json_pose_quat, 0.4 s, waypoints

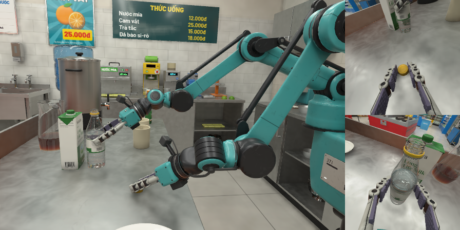R 927 -206 990, 82 20 -53, 24 -97 0, 62. L 772 -14 905, 63 -52 -57, -64 -77 0, 30. Camera 768 596 1246, -14 -97 -21, -99 13 4
{"right": {"position": [0.927, -0.206, 0.990], "rotation": [0.060, -0.868, -0.105, -0.481], "gripper": 0.062}, "left": {"position": [0.772, -0.014, 0.905], "rotation": [0.156, 0.834, -0.300, 0.435], "gripper": 0.030}}

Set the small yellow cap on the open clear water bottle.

{"right": {"position": [0.803, -0.154, 1.005], "rotation": [0.075, -0.863, -0.136, -0.480], "gripper": 0.054}, "left": {"position": [0.758, -0.016, 1.057], "gripper": 0.000}}
